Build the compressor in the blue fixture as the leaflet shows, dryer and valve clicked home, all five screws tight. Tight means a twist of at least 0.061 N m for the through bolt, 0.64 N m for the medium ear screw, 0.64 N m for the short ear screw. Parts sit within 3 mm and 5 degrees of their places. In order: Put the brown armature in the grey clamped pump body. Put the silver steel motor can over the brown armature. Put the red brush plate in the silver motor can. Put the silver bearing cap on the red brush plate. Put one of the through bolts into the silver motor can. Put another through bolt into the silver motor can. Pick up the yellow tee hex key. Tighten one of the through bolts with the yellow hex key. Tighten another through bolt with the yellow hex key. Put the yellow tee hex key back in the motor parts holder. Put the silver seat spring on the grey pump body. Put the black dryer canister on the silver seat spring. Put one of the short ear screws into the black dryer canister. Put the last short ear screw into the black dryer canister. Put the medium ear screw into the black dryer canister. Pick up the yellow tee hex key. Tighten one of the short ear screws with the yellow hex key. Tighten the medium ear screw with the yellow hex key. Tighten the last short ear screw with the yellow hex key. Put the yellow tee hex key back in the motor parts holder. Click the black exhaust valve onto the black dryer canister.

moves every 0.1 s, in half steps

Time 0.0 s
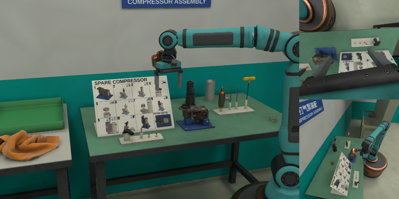C519 R525613608500600500410500456110

R503498499500500500460
R510490507500500500460
R520476519500500500460
R540468540500500500476
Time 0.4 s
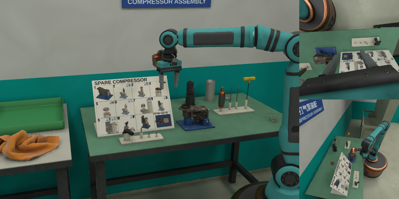C519 R526612609500600500410500456061

R564468565
R585476585
R597484597
R600492604
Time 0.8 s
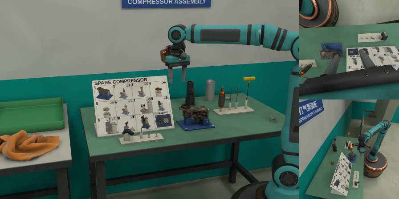C519 R536609620500600499410500456061

R602498605
R603504607
R603508607502500501500
R603510607
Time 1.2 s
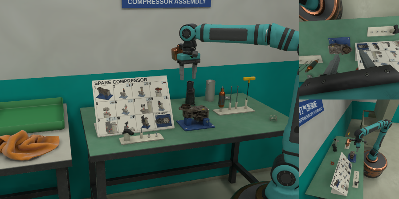C519 R553609638500600499410499456061

R603512607
R604514605
R604516605
R603518607
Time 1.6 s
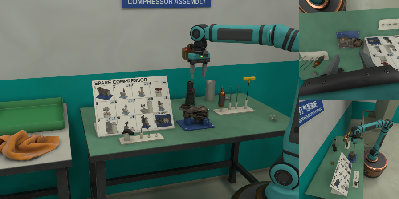C519 R569612655499600499410499456061

R603520607
R601524606
R601524606
R602528605
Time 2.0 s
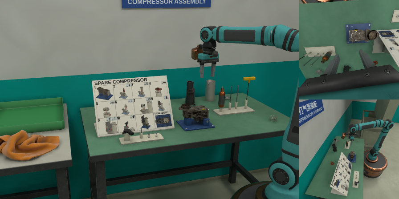C519 R584615671499600499410499456061

R602530604
R600534604
R599536605
R597542602
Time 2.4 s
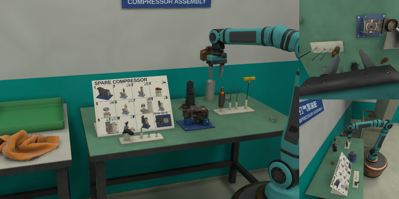C519 R597620685499600499410499456061

R592548597
R578550581
R559550561
R537540538
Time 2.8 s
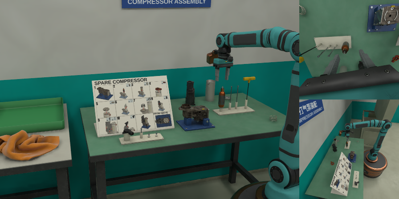C519 R610628699499600499410499456061

hold
hold
hold
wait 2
R501498498
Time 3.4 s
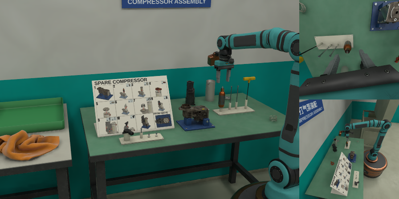C519 R612631701500600500410500456061

hold
R502496496
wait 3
R503500499
R505510507
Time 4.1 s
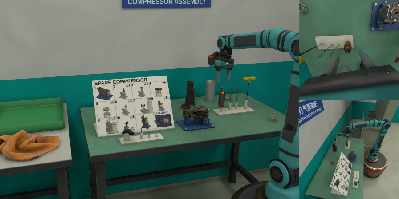C519 R612631701500600500410500456061

R508524515
R507540517
R506552514
R504560506
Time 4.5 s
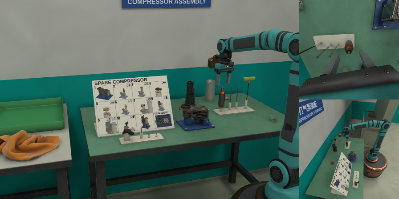C519 R613637703500600500410500456061

R504568502
R501572498
R501574498
R501570498
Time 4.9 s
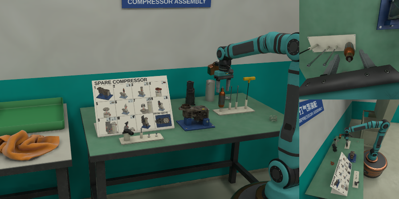C519 R613647704500600500410500456061

R501564498
R501552498
R501540498
hold
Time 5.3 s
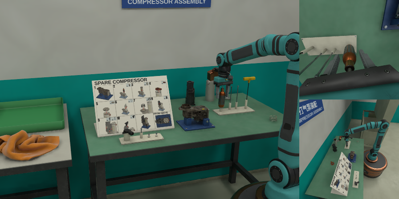C519 R613657704500600500410500456061

R501510498
hold
hold
hold
R501498498500500500460
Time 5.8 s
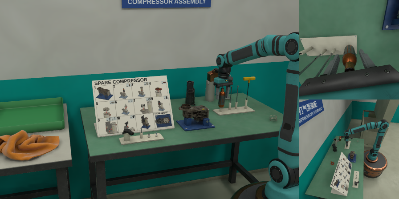C519 R613658704500600500410500456061

R501498498500500500460
R501498498500500500460
R501498498500500500490
R501498498500500500490
R501498498500500500490
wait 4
R501482498
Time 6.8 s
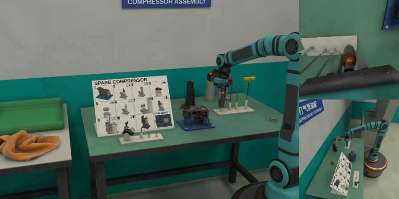C519 R613658704500600500410500456037

R499464497
R496438494
R491416487
R472398466500498500500
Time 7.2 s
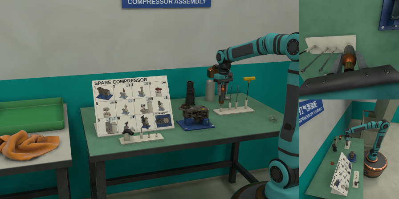C519 R613650703500600500410500455037

R453394443
R433400420500496500500
R421408404
R414420396499494502500
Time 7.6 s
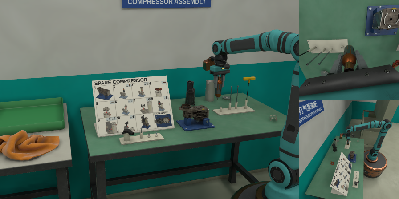C519 R605637693500600500411500454037

R411428393
R409436389499494502500
R407444386
R404454384500494500500
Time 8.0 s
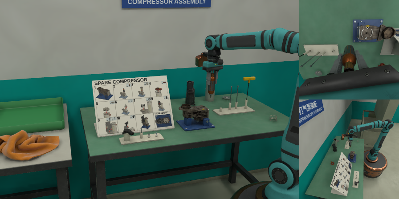C519 R589626675500600500413500452037

R405466386500494500500
R415486398
R430506414499496502500
R454528441
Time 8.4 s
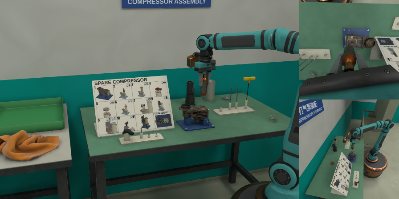C519 R576625660500600500414500449037

R474540466
R490532485
R499518495
hold
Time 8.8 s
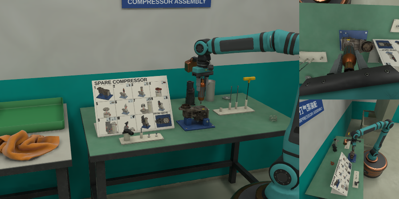C519 R574630657500600499414500449037

R501496498
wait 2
R502504504
R505514508502498501500
R506524510
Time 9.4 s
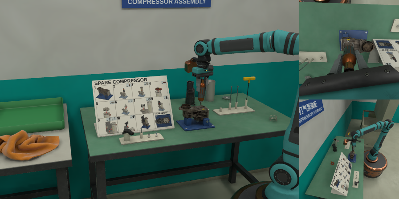C519 R574631657500600500414500449037

R507526509
R505524503
R503518502
R503510499
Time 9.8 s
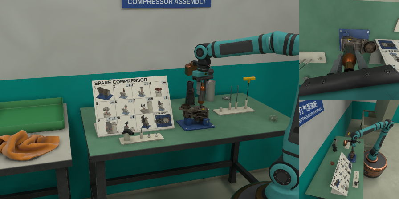C519 R574636658499600500415500448037

hold
hold
hold
hold
R501502498
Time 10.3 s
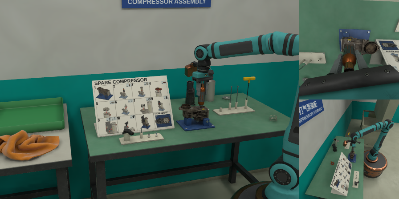C519 R574637658500600500415500448037

R501510498
R501516498
R501514498
R500508500
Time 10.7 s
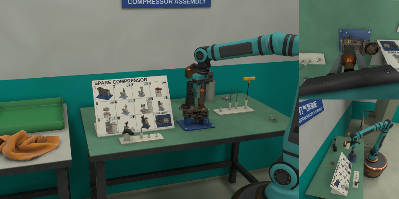C519 R574640658500600500415500448037

hold
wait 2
R503496499
R503498499500500500518
hold
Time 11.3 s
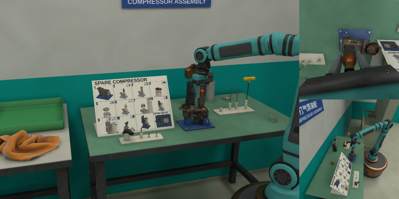C519 R574640658500600500415500448053

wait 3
R501498498
hold
hold
R501480498
R501460498
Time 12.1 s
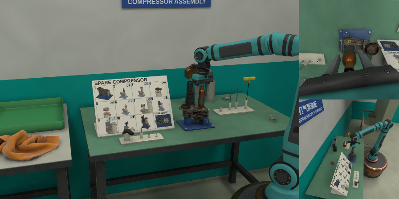C519 R574640658500600500415500448055

R501428498
R501404498
R503392499
R503392502
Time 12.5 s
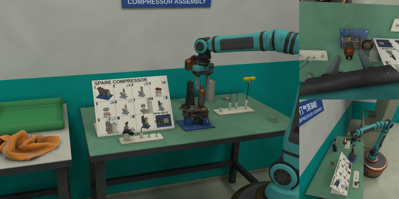C519 R574626658500600500415500448055

R506408513500506500500
R511428532500514500500
R521452566500528500500
R530470596500542500533
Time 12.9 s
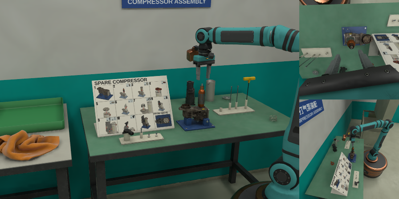C519 R576615664500600500411500455055

R538486620500552500500
R543496632500558500500
R545504636500560500500
R545510640501560498500
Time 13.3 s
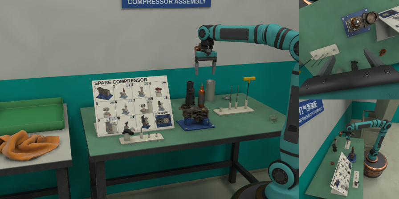C519 R582615684499600499401499484088

R545516640502560498500
R545520641502560498500
R546524640502560498500
R545526640502560500500
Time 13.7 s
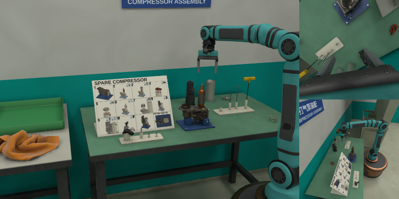C519 R588617703500600500401500512088

R545528640502560500500
R544530638502558500500
R543534637502558499500
R542536636502558499500
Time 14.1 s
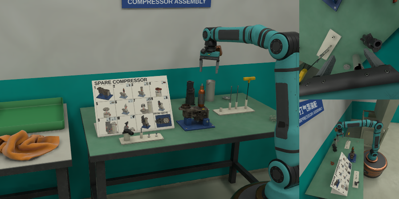C519 R595622727500600500411500546088

R543540636500558500500
R543542634500558500500
R541546634500558500500
R540552629502556499500
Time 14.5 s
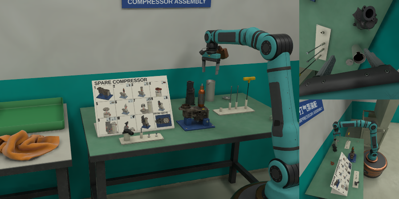C519 R601629748499600500429500571088

R536558616501550499500
R530564597501542499500
R521562563501528498500
R512556535501516498500
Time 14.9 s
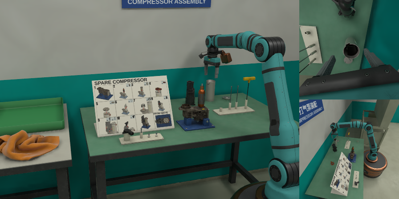C519 R606639762500600500446500584088

R504538512
hold
R500506500
hold
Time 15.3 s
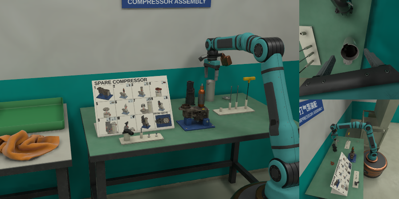C519 R606643763500600500448500585088

hold
R500518500
R502536501
R502556501
R502562501
